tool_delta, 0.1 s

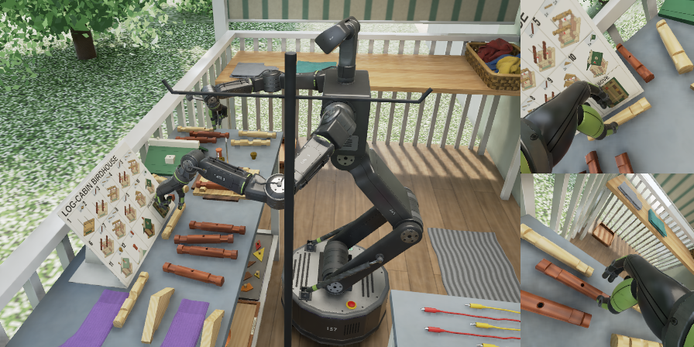R -237 875 1869, 0 100 -1, 19 1 98, 36, tips 15 21 124, 24 73 125, 6 72 125, -10 40 66, -22 39 60. L -333 875 1211, 0 100 -1, 98 0 -18, 36, tips 15 -21 124, 23 -73 125, 6 -72 126, -10 -40 66, -22 -39 59. Base. Camera 942, -1 53 85, 100 3 0

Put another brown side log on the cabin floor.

R500500503500500500501t500499500i500500500m500500500r500500499l500500500 L500500499t500501499i500500500m500500500r500500500l500500500 B500500500
